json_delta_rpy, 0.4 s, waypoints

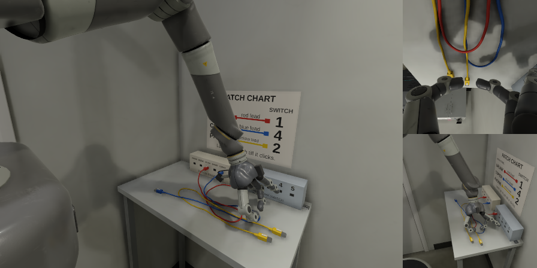R 638 -54 43, 8 -43 -90, 99 9 4, 24, tips 0 -25 158, 30 123 158, 0 23 160, -30 124 157. Camera 126 -241 421, 75 62 -23, 64 -77 1

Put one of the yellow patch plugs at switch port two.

{"arm": {"position": {"x": -1.5, "y": -4.8, "z": -27.1}, "rotation": {"roll": 0.1, "pitch": 0.5, "yaw": -0.5}, "thumb": {"thumb_x": 0.0, "thumb_y": 0.1, "thumb_z": 0.0}, "index": {"index_x": 0.0, "index_y": 1.4, "index_z": -1.1}, "middle": {"middle_x": 0.0, "middle_y": 0.1, "middle_z": -0.1}, "ring": {"ring_x": 0.0, "ring_y": 0.3, "ring_z": 0.4}}}
